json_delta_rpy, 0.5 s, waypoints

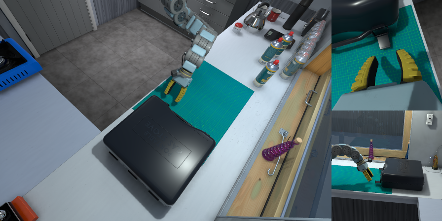R 404 287 55, 56 -1 -83, -1 -100 0, 51. Camera 870 543 757, -46 -27 -85, -64 76 10

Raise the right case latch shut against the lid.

{"arm": {"position": {"x": 31.3, "y": -0.1, "z": -34.8}, "rotation": {"roll": 0.0, "pitch": 0.0, "yaw": 0.8}, "grip": 0.54}}
